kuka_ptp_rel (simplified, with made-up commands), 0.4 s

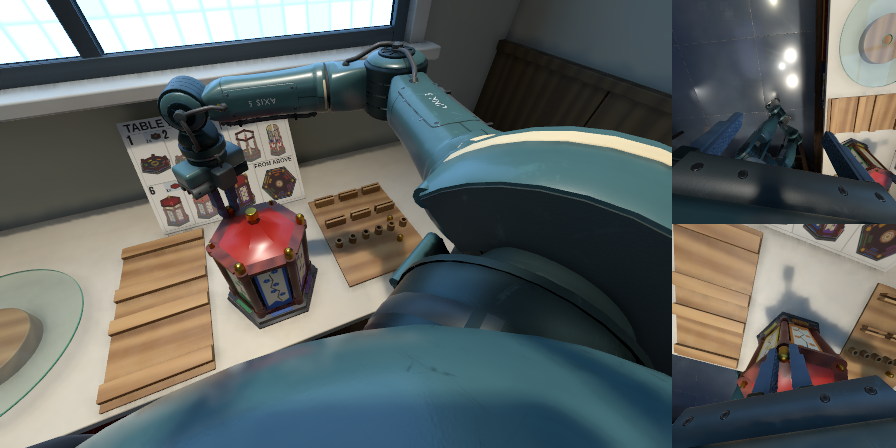R joints 90 43 -93 93 -90 86 47, 499 -210 990, 0 1 -100, 5 -100 -1, 16. L joints 145 77 -110 122 -60 112 -87, 299 332 1200, -1 0 -100, 70 -71 0, 110. Torso joints 442. Base. Head -49 48. Camera 81 -60 1368, 44 -51 -74, -76 -66 0

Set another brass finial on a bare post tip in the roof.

R: PTP_REL {A1 -0.12, A2 -0.03, A3 -0.05, A4 0.14, A5 -0.13, A6 -0.14, A7 0.18}
R: GRIP(31.0)
